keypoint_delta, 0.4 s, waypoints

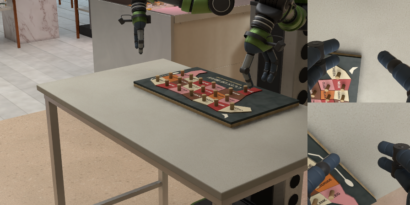R -65 494 2036, 0 100 9, -9 -9 99, 50, tips 0 -34 145, 12 33 147, -12 33 147. L 294 438 1389, 7 100 5, -82 9 -57, 50, tips 0 34 146, 12 -33 147, -12 -33 147. Base. Camera 1475, -1 34 94, 100 2 0

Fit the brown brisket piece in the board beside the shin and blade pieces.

done
